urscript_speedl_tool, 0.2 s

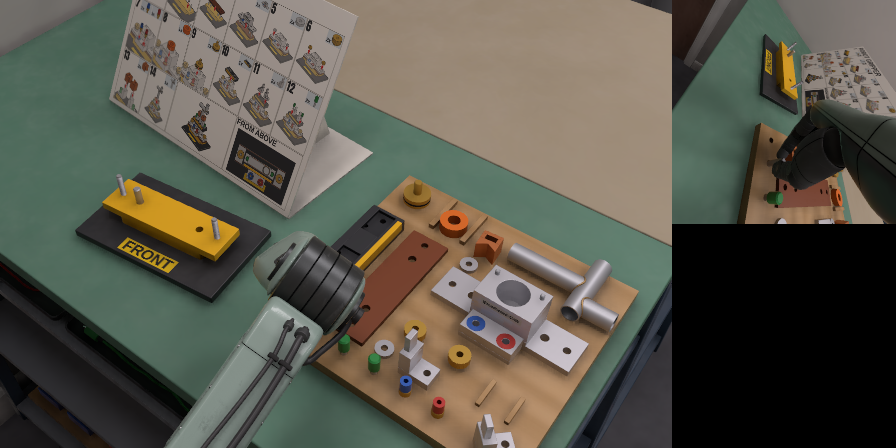R -36 766 571, 27 95 15, -49 0 87, 0, tips 20 44 148, 22 68 150, 8 54 76, -14 50 68. Base. Camera 819, 0 73 69, 100 1 0

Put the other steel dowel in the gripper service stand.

speedl(in_tool([-0.020, 0.017, -0.082, 0.00, 0.00, 0.02]), a=5)
rq_move(255)
set_thumb([0.000, 0.000, 0.000])
set_index([0.000, 0.000, 0.000])
set_middle([0.000, 0.003, -0.005])
set_ring([0.000, 0.009, -0.003])
set_base([0.000, 0.000, 0.00])
